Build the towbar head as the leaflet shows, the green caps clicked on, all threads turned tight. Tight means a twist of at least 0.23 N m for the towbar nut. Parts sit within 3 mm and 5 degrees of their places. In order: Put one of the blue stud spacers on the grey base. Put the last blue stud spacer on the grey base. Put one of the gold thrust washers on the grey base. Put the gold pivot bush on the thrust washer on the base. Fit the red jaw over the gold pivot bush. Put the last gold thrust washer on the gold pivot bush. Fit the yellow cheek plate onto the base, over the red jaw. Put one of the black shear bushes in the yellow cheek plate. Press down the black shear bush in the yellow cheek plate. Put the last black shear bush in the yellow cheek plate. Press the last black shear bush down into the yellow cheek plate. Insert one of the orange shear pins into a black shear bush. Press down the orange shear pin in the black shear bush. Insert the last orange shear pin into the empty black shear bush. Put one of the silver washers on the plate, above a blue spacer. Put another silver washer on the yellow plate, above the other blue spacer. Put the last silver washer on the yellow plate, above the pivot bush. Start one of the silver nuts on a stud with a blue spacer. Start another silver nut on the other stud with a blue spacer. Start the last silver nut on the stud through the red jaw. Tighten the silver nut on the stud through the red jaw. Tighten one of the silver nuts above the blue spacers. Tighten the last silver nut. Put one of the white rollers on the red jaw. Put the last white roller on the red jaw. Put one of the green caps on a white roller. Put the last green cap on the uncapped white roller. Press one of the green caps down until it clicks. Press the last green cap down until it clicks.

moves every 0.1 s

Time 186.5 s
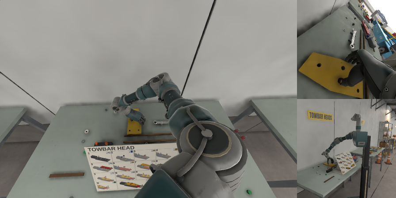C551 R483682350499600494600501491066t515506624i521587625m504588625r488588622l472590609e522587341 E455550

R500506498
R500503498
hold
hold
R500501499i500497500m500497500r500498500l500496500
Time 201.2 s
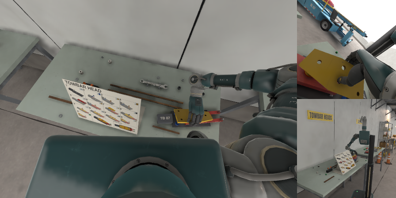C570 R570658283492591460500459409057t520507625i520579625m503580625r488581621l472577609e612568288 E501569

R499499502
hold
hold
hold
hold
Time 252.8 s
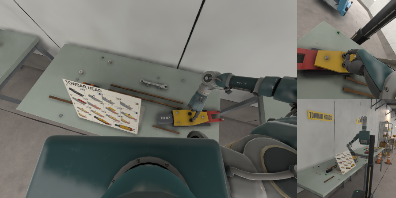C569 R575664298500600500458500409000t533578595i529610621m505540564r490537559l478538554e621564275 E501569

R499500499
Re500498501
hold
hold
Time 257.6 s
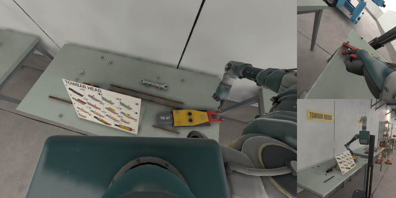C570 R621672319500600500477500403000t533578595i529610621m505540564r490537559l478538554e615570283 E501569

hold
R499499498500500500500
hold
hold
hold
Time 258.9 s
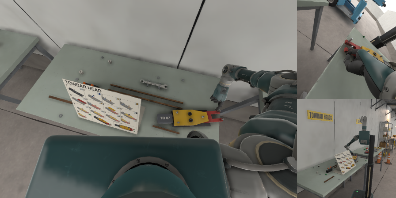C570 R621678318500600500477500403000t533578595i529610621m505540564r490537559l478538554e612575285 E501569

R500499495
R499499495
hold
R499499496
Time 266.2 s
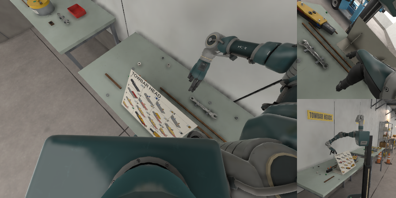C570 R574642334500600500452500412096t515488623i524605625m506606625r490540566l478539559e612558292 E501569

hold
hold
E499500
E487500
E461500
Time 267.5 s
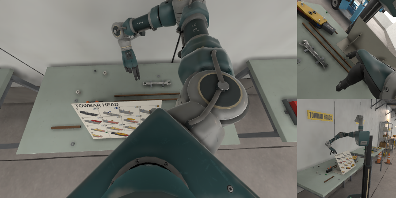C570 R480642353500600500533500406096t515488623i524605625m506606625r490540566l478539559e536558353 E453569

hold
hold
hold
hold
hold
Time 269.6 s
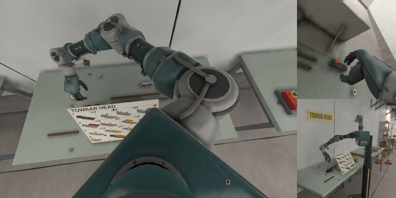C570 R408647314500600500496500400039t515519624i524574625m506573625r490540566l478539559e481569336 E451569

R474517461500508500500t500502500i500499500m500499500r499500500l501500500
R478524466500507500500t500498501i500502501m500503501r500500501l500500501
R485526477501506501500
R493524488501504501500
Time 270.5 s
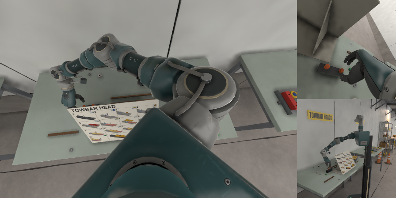C570 R400660302500600500486500401039t515520625i523574626m506574626r490540566l478539560e473578325 E451569

R500506501t500506500i500494500m500495500
R500512503
R500514501t500506500i500493500m500494500
R500512499t500505500i500493500m500494500
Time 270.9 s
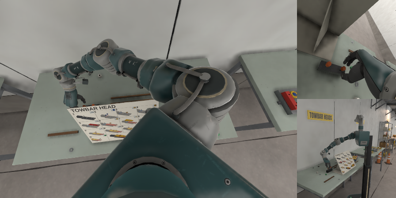C570 R399665304500600500486500401027t515526625i523567626m506569626r490540566l478539560e472581322 E451569

R501509498t500505500i500493500m500494500
R500505498500500500500t500505500i500493500m500494500
R500501499t500505500i500493500m500494500
Rt499505500i500493500m500494500
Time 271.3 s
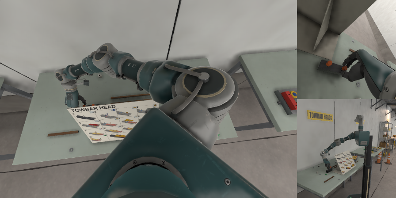C570 R399667304500600500486500401013t516531625i524559626m506561626r490540566l478539560e471583320 E451569

Rt499505500i500493500m500494500
Rt500501499i500498499m500494499
Rt500503499i500496499m500498499
Rt501511497i499493498m500496498r500500499l501500499
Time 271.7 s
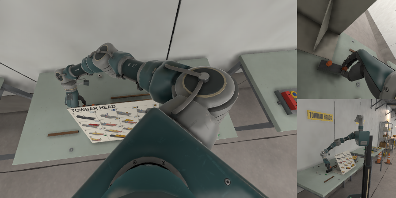C570 R399667304500600500486500401009t515532625i524556626m506558626r490540566l478539560e471583320 E451569

R501499499t502517495i498490497m500494497r500500497l501500497
R501498499m500493497
R501494499i497491496m500492496r500500497l501500497
R501480498r500500497l501500497
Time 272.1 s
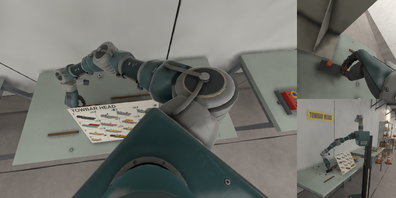C570 R399666304500600500486500401007t515534624i524555626m507557625r491540563l479539556e471582321 E451569

R502466499500501500500t502516495i498490496
R508457504500503500500r499500497l500500498
R518459509500506500500t502517494r499500497l500500498
R533472517500508500500t502518494m499491496l500500498
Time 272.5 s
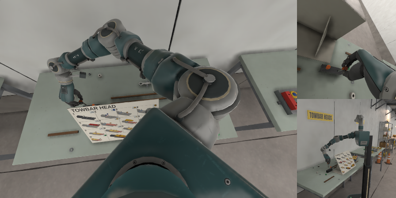C570 R404649307500600500480500402006t515534624i525555626m507557625r490540559l479539554e479571333 E451569

R545488523500510500500t502520493i496490496r500501497l500501498
R550496526500512500500t503521492i496489496m499490495
R550498526500512500500t503518494i497490497m499491496l500501499
R550499525500512499500t503520493i497488496m499490495r500501499l500501499e553488522
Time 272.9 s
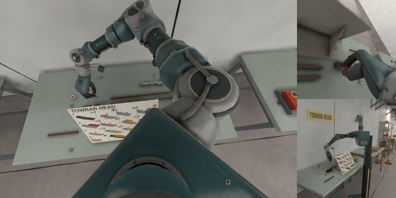C570 R425648318500600500464500407006t515535624i524555626m506557625r490541557l479540552e501565347 E451569

R550498525500512499500i497488495r500501499e553488518
R550498525500511500500t503521492i497488495l500501499e554491513
R550498525500511500500r500502499
R551498523500512500500
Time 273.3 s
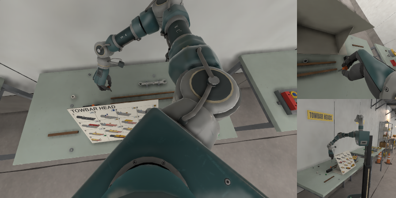C570 R446648329499600500448500414006t515535624i524555626m506557625r490542556l478542551e524561353 E451569

R552498521500512499500
R553498519500512499500
R554498517500511500500
R555498515500511500500
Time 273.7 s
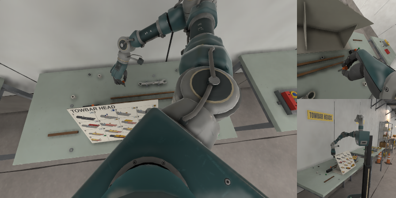C570 R468647338499600500434500424006t515535624i525555626m505557625r490543556l478542551e548558352 E451569

R555498513500512499500
R555498512500512499500
R555498511500512499500
R555498510500511500500
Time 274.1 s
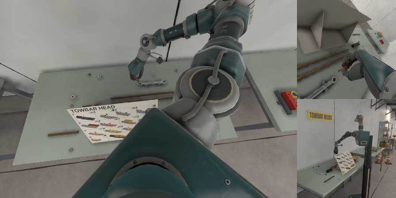C570 R491646344500600500422500437005t515535624i525555626m505557625r490543556l478542551e571555343 E451569

R555498509500511500500
R556498509500512499500e543494466
R556498508500512499500e540495464
R555498507500512500500e536495463
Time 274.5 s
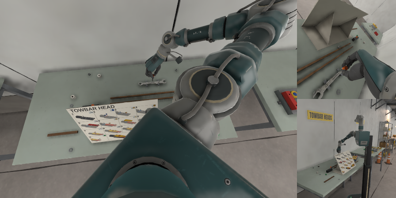C570 R514645348500600500413500452005t515535624i525555626m505557625r490543556l478542551e590552329 E451569

R556498506500512500500e532495464
R556498506500511499500e529496464
R556498506500511499500e525498464
R555498506500512500500e521498465
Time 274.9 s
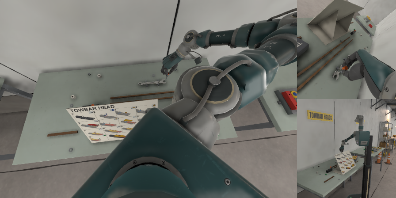C570 R538645351500600500406500467005t515535624i525555626m505557625r490543556l478542551e602550314 E451569

R553498505500511500500e517498469
R545498504500509499500e512500476
R533499503500507499500
R518499501500504499500t503520493i496487495m500489495
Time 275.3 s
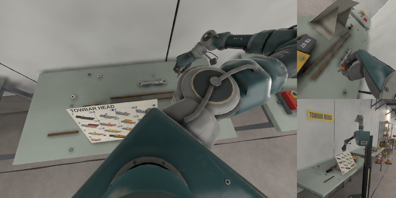C570 R555645354500600500402500479005t515535624i525555626m505557625r490543556l478542551e608550302 E451569

hold
hold
hold
hold
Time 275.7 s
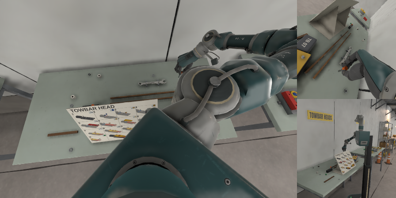C570 R556645353500600500402500480006t515535624i523555626m506557625r490543556l478542551e608550301 E451569

hold
R497500500
hold
R498500500
hold
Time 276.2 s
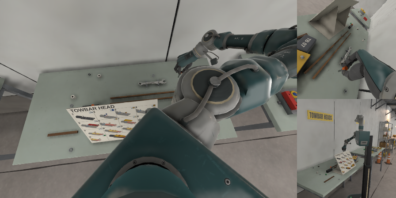C570 R556645354500600500402500480006t515535624i523555626m506557625r490543556l478542551e608550302 E451569

hold
B499500499
B496503489
B489509472
B483516454
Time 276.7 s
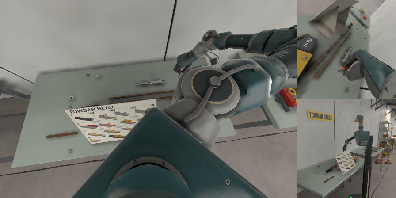C570 R556645353501600499402500480006t515535624i523555626m506557625r490543556l478542551e609550300 E451569

B478520442
B476521438
B478519443
B484515457
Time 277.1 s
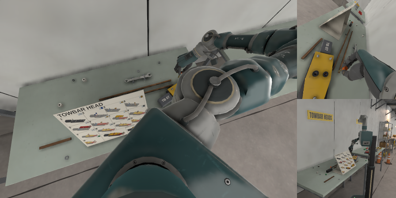C569 R555645354500600500402500480006t515535624i523555626m506557625r490543556l478542551e607550303 E451569

R497501503500500500500 B492508476
hold
hold
hold
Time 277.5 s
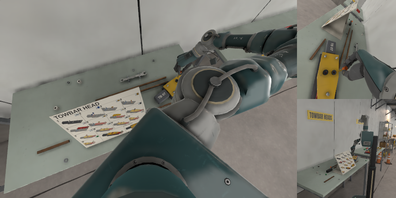C570 R555645355500600500402500480006t515535624i523555626m506557625r490543556l478542551e608550303 E451569

hold
hold
hold
hold
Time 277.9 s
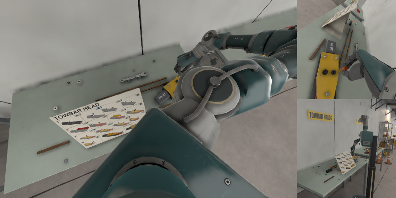C570 R556645354500600500402500480006t515535624i523555626m506557625r490543556l478542551e608550302 E451569

hold
hold
hold
R498506499
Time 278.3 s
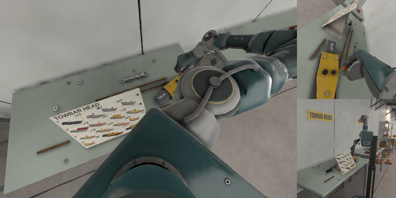C570 R556645354500600500402500480006t515535624i523555626m506557625r490543556l478542551e608550302 E451569

R498513498
R499516498
R499513499
R499507500
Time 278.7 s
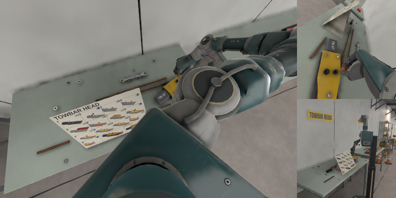C570 R556651354500600500402500480006t515535624i523555626m506557625r490543556l478542551e607552305 E451569

R499502499
hold
hold
hold
R501503497499500500500
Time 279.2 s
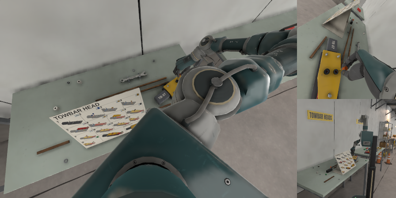C570 R556651354500600500402500480006t515535624i523555626m506557625r490543556l478542551e607552305 E451569

R502505496498500500500
R501505497498500500500
R500503499
R499502499
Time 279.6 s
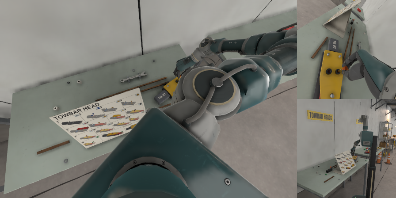C570 R556654353500600498402500480006t515535624i523555626m506557625r490543556l478542551e606552306 E451569

R499501499
R499502499
R499504499
R499508499
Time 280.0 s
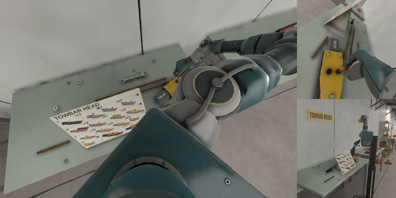C570 R556655353500600498402500480006t515535624i523555626m506557625r490543556l478542551e606553307 E451569

R499511499e497509505
R499513499
R499514499t502520493m500490495
R499514499
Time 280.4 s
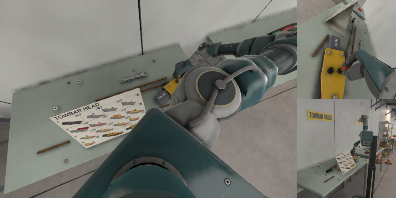C570 R556661353500600498402500480006t515535624i523555626m506557625r490543556l478542551e605556309 E451569

R499514499
R499514499
R499513499
R499509499500500501500e494503510
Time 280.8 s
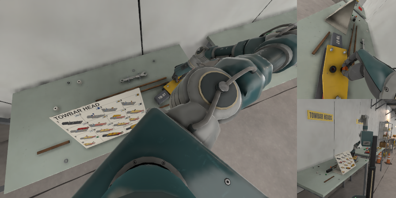C570 R556667353500600498402500480006t514535624i523555626m506557625r490543556l478542551e603559312 E451569

R499504499e493496512
R499502499
hold
hold
Rt502516495i498491496m500493497
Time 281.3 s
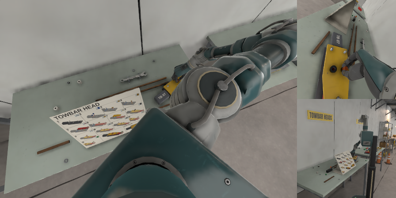C569 R556668353499600498402499480006t514534625i523554626m506557625r490543556l478542551e601557315 E451569

Rt501505499i500497499m500497499
Rt500499500i500501500m500501500
Rt500499500i500501500
R500502499t500499499i499502500m500503500
Rt500499500i499503500m500504501
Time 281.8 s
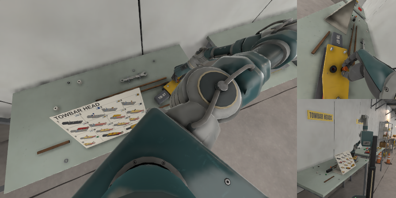C570 R556668353499600498402499480010t514531625i523556626m506557624r490543556l478542551e601557315 E451569

Rt500496500i500507500m500508502r500499501l500499501
Rt501492500i500513499m500513502r500499502
Ri500513498m500514502r500498506l501498505
Rt501498499i500506499m501514502r500499504
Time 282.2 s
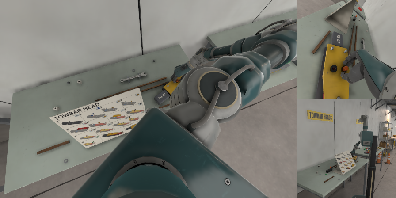C570 R556669353499600498402499480029t515524625i523569625m506569625r490541560l478540554e601557315 E451569

Rt500502500i500500501m500502501r500497504l500499503
Rm500496500r500498503l501499503
R499497498t500502500i500498500r500499503
R501487499r500500502
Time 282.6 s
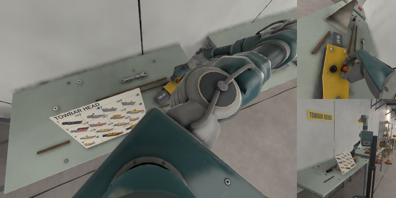C570 R556668352499600497402499480025t515527624i523567625m506567625r491539564l479539557e601557315 E451569

R504478501r500500502l500500502
R510480504r500500502
R515488506
R511495505r499501501
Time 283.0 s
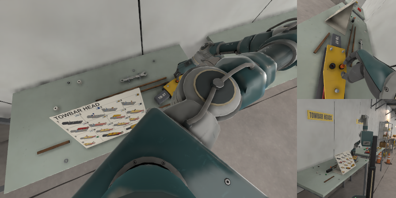C570 R561661355499600498402499480024t515527624i523567625m506567625r491539566l479539559e603554312 E451569

hold
hold
hold
hold
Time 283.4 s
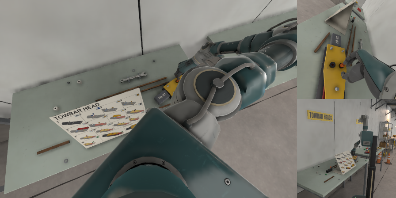C570 R561661355499600497402499480024t515527624i523567625m506567625r490540566l479539559e604554311 E451569

Rt515505500i502512502m500505502r500500501
Rt538523492i503536498m501526505r500500517l500500505
Rt549542478i503557487m500558497r497527548l496508530
Rt536556462i501558475m499571482r493579546l488542544
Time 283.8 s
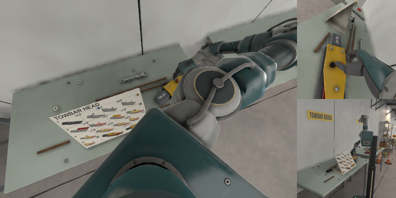C570 R561661355499600497402499480040t561555613i527612620m507608629r488549601l480541578e603554311 E451569

Rt504558455i500539477m498559472r493598516l478575525
Ri500520484r496575488l483571500
Rt490518485i500505495m499508492r499532482l492538489
Rt495503500i501497503m499490508r500511491l498512492
